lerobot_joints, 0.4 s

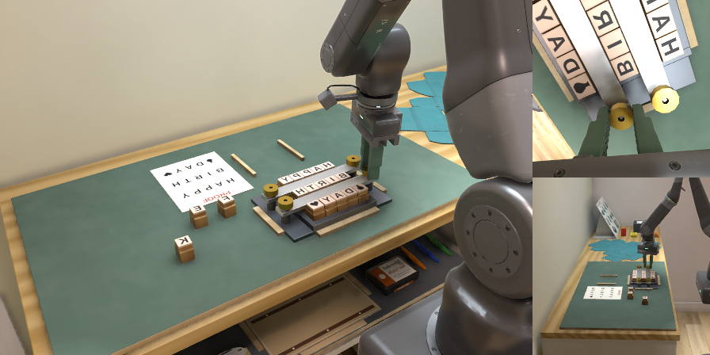R joints 8 35 107 0 38 -80, 436 -121 66, 0 0 -100, 95 -32 0, 24. Torso joints 482. Base. Camera -143 423 528, 74 -42 -52, -51 -86 -3
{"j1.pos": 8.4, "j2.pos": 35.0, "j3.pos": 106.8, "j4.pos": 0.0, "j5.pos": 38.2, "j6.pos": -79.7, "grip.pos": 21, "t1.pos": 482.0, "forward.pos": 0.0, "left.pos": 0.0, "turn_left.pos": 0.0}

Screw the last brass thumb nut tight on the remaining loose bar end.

{"j1.pos": 8.4, "j2.pos": 35.1, "j3.pos": 106.7, "j4.pos": 0.1, "j5.pos": 38.2, "j6.pos": -28.6, "grip.pos": 0, "t1.pos": 482.0, "forward.pos": 0.0, "left.pos": -0.1, "turn_left.pos": 0.0}
